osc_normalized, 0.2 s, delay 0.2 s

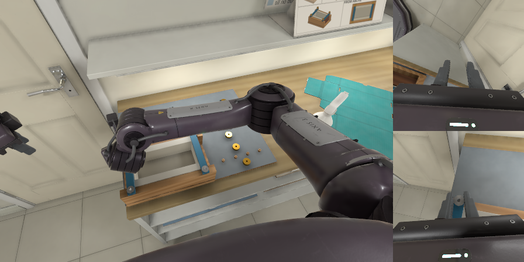R 510 114 132, 69 19 -70, 27 -96 0, 20. L 527 361 200, 17 0 -99, 85 51 14, 32. Base. Head -16 54. Camera 127 -17 656, 56 -16 -81, -28 -96 0

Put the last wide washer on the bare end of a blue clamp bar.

[-0.001, -0.004, -0.028, 0.000, 0.000, 0.000, 0.66, 0.000, 0.000, 0.000, 0.000, 0.000, 0.000, 0.43, 0.000, 0.000, 0.000, 0.000, 0.000]
